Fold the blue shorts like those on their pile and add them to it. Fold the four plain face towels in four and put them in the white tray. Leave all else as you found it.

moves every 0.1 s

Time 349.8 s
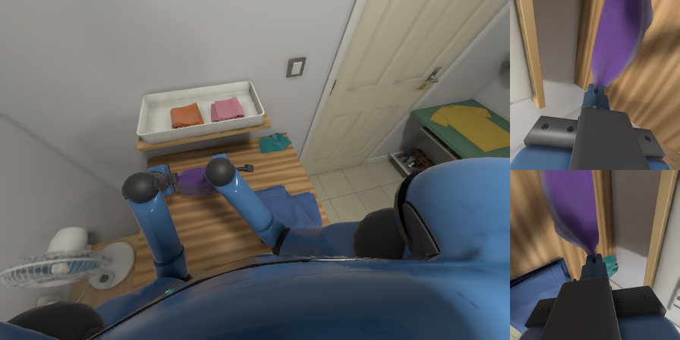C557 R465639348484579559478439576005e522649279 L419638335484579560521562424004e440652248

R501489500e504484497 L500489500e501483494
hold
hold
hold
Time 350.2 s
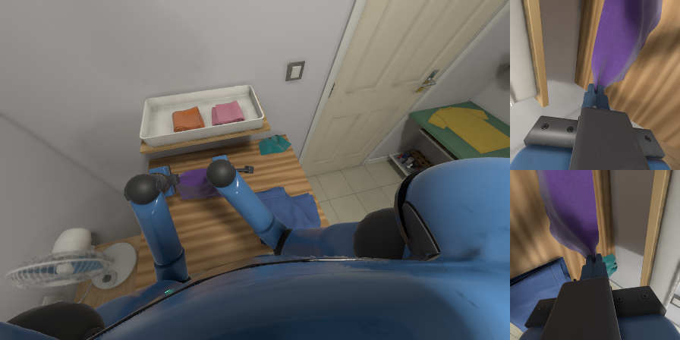C557 R465641348484579559478439576005e523648279 L419640335484579560521562424004e440652246

hold
hold
hold
hold
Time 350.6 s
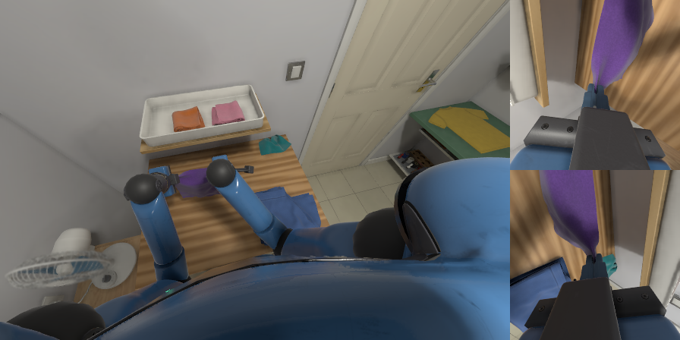C557 R465641348484579559478439576005e523648279 L419640335484579560521562424004e440652246

hold
hold
hold
hold
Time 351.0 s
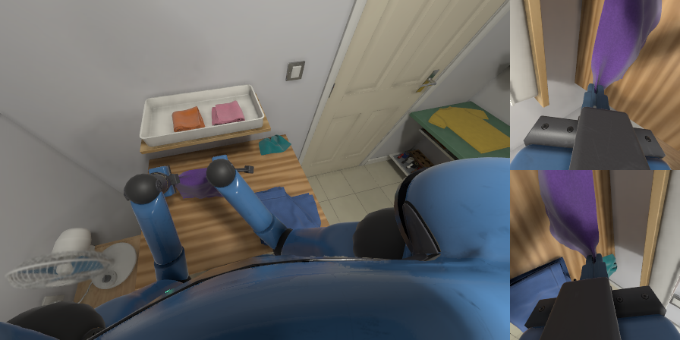C557 R465641348484579559478439576005e523648279 L419640335484579560521562424004e440652246

hold
hold
hold
hold
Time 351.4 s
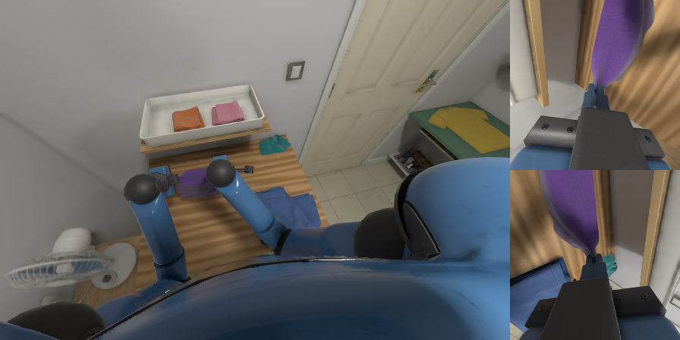C557 R465641348484579559478439576005e523648279 L419640335484579560521562424004e440652246

hold
hold
hold
hold
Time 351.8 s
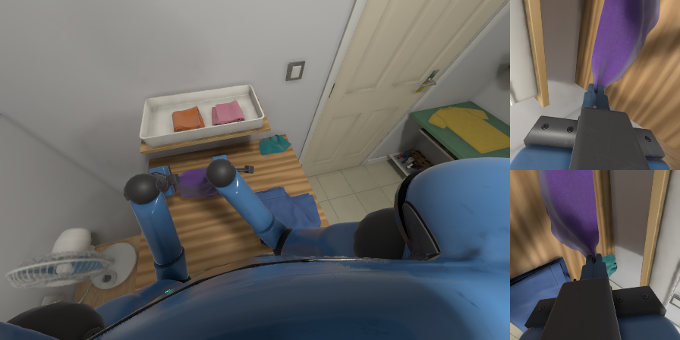C557 R465641348484579559478439576005e523648279 L419640335484579560521562424004e440652246

hold
hold
hold
hold
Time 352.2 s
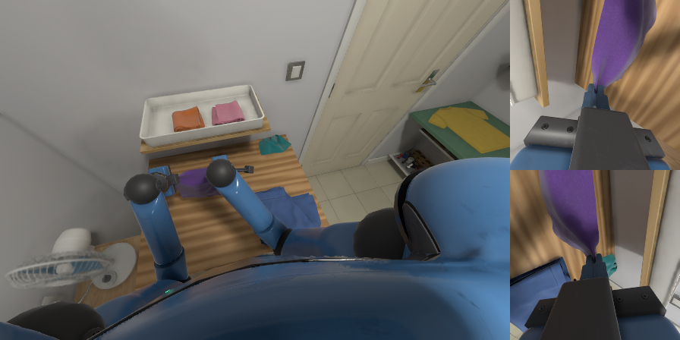C557 R465641348484579559478439576005e523648279 L419640335484579560521562424004e440652246

hold
hold
hold
hold
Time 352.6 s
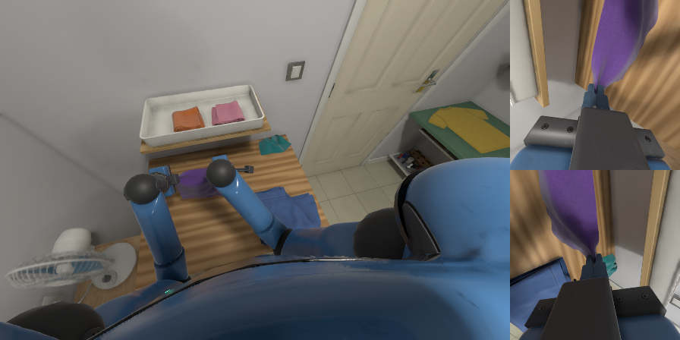C557 R465641348484579559478439576005e523648279 L419640335484579560521562424004e440652246

hold
hold
hold
hold
